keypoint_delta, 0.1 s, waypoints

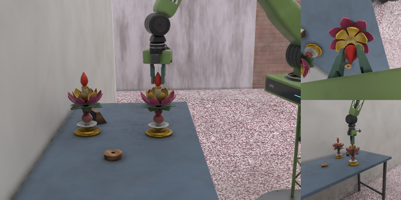R 25 355 1566, 0 100 0, 96 0 -27, 30. Base. Camera 1333, -1 26 97, 100 2 0

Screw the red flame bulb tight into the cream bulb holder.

R500500500487500504512500496 B500500500
